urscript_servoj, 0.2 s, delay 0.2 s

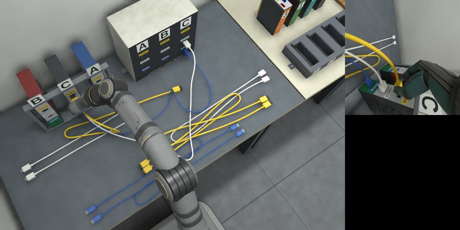R joints 15 32 18 70 40 53 -124, 639 79 151, 62 2 -78, -2 100 1, 7, tips 13 26 104, 14 53 105, 6 38 53. Torso joints 443. Base. Camera 93 60 1127, 32 -21 -92, -55 -83 0
servoj([0.2681, 0.5599, 0.3108, 1.2159, 0.6929, 0.9233, -2.1705])
rq_move(233)
set_thumb([0.013, 0.026, 0.104])
set_index([0.014, 0.053, 0.105])
set_middle([0.006, 0.038, 0.053])
set_torso([0.443])
set_base([0.000, 0.000, 0.0000])

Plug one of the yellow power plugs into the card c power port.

servoj([0.2519, 0.6017, 0.3018, 1.1518, 0.6758, 0.9342, -2.1501])
rq_move(255)
set_thumb([0.016, 0.052, 0.092])
set_index([0.018, 0.027, 0.092])
set_middle([0.006, 0.037, 0.053])
